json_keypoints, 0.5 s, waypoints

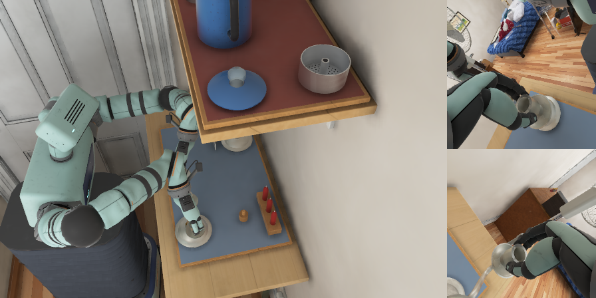R 485 -234 239, 0 0 -100, 36 -93 0, 26, tips 13 20 104, 21 59 106, 6 60 105. L 446 -38 238, -1 0 -100, 31 95 0, 26, tips 13 -20 104, 21 -59 106, 6 -59 105. Base. Camera 566 -798 1273, 1 63 -78, 100 -5 -3
{"right": {"points": [485.3, -233.3, 358.5, 476.6, -212.0, 238.5, 493.2, -255.4, 238.6], "thumb": [13.1, 20.3, 104.3], "index": [20.8, 59.1, 106.0], "middle": [5.7, 59.6, 105.0]}, "left": {"points": [447.4, -37.6, 358.2, 453.5, -15.9, 238.1, 439.0, -59.8, 238.3], "thumb": [12.9, -20.2, 104.4], "index": [20.7, -59.3, 105.7], "middle": [5.5, -58.8, 105.3]}, "base": [0.0, 0.0, 0.000]}

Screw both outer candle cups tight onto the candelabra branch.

{"right": {"points": [484.8, -233.5, 358.7, 462.2, -215.2, 238.7, 506.7, -251.6, 238.6], "thumb": [12.9, 14.7, 104.2], "index": [20.2, 65.7, 105.7], "middle": [5.7, 64.3, 105.1]}, "left": {"points": [445.3, -37.9, 358.6, 439.1, -8.9, 238.7, 451.1, -66.0, 238.5], "thumb": [12.8, -14.0, 104.4], "index": [20.1, -65.6, 105.7], "middle": [5.5, -65.0, 105.4]}}
